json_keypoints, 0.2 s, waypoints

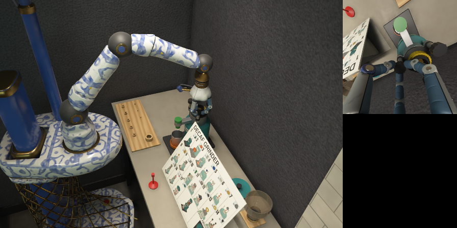R 582 72 1053, 0 -1 -100, 68 73 -1, 20, tips 0 -19 146, 16 9 146, -15 8 146. Base. Camera 376 -935 1957, 6 74 -67, 100 -6 2
{"arm": {"points": [582.2, 73.9, 1172.5, 568.7, 57.5, 1052.7, 596.2, 87.2, 1052.3], "thumb": [0.0, -18.5, 145.6], "index": [16.3, 9.2, 145.9], "middle": [-15.4, 8.3, 145.9]}, "base": [0.0, 0.0, 0.000]}

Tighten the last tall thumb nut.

{"arm": {"points": [582.5, 74.8, 1174.2, 569.7, 69.1, 1054.3, 594.3, 77.6, 1054.1], "thumb": [0.0, 0.3, 135.7], "index": [-9.3, -4.8, 129.0], "middle": [8.7, -5.3, 130.0]}, "base": [0.1, -0.1, 0.000]}
